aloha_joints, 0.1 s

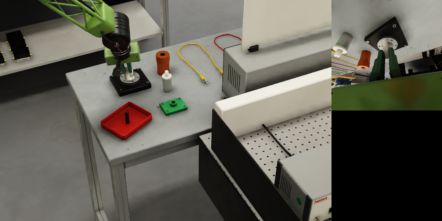R joints -2 37 102 37 30 -91, 911 99 82, 26 31 -92, -87 48 -9, 12. Torso joints 613. Camera 222 -1301 1191, 39 66 -64, 84 -53 -3
[-0.031, 0.642, 1.780, 0.638, 0.523, -1.582, 0.11, 0.613]

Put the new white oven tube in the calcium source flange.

[-0.016, 0.631, 1.820, 0.941, 0.492, -1.788, 0.08, 0.613]
